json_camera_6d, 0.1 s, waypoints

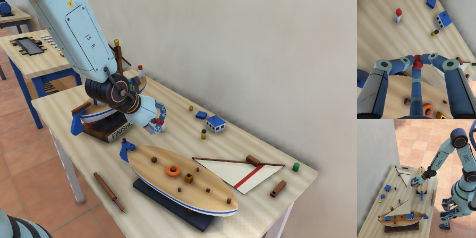R -67 7 773, 37 31 88, 87 21 -44, 12, tips 0 -12 146, 14 8 146, -12 7 146. Base. Camera 614, -1 -82 -57
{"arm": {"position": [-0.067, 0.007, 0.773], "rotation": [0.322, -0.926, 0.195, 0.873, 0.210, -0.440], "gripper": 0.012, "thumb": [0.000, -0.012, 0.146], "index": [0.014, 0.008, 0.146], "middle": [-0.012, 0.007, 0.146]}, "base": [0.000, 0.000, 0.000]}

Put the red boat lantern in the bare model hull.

{"arm": {"position": [-0.044, 0.009, 0.753], "rotation": [0.286, -0.931, 0.226, 0.868, 0.152, -0.472], "gripper": 0.000, "thumb": [0.000, -0.001, 0.141], "index": [-0.002, -0.001, 0.137], "middle": [0.004, -0.001, 0.137]}, "base": [0.000, 0.000, 0.000]}
